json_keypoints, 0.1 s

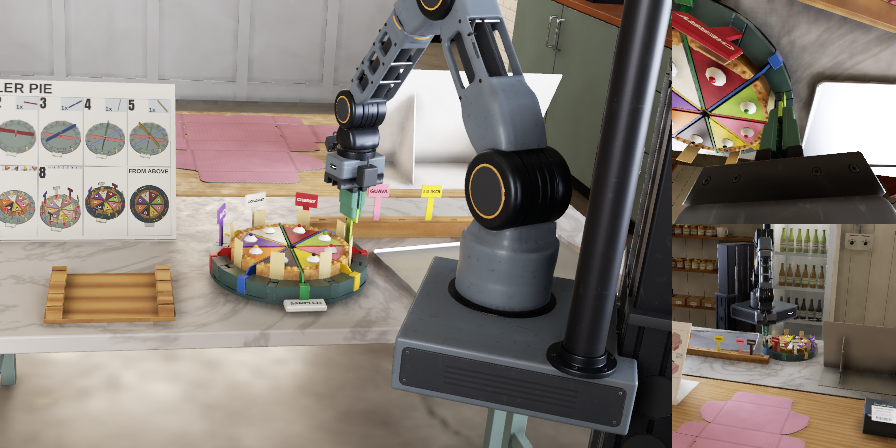R 363 -304 102, 0 0 -100, -64 -77 0, 3. Base. Camera 0 1353 721, 21 -91 -36, -96 -26 8
{"arm": {"points": [362.6, -303.9, 222.3, 370.5, -295.3, 102.3, 355.7, -313.0, 102.3]}, "base": [0.0, 0.0, 0.000]}

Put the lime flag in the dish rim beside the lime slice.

{"arm": {"points": [362.5, -303.9, 221.7, 374.6, -290.2, 101.8, 351.5, -317.8, 101.7]}}
